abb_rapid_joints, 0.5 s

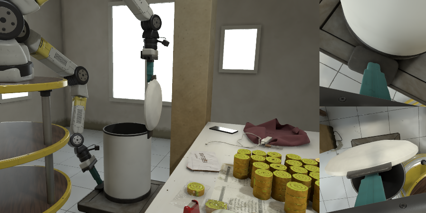R joints -17 47 -5 84 -7 51 58, 665 -14 891, -1 0 -100, -65 -76 0, 0. L joints 36 110 3 84 -29 -35 -42, 452 166 328, 42 -24 -88, -50 -86 0, 0. Camera 191 -1103 965, 43 89 -17, 90 -43 2
T_ROB_R: MoveAbsJ [-17.0,47.4,-4.5,84.0,-6.8,51.1,58.5], vmax, fine, tool0;
T_ROB_R: g_MoveTo 0.0;
T_ROB_L: MoveAbsJ [35.6,110.4,3.5,84.1,-29.3,-34.8,-42.4], vmax, fine, tool0;
T_ROB_L: g_MoveTo 0.0;

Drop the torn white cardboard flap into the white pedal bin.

T_ROB_R: MoveAbsJ [-17.1,45.0,-5.3,88.9,-6.9,46.7,59.7], vmax, fine, tool0;
T_ROB_R: g_MoveTo 0.3;
T_ROB_L: MoveAbsJ [35.8,109.1,3.5,86.3,-27.7,-35.2,-44.1], vmax, fine, tool0;
T_ROB_L: g_MoveTo 0.2;
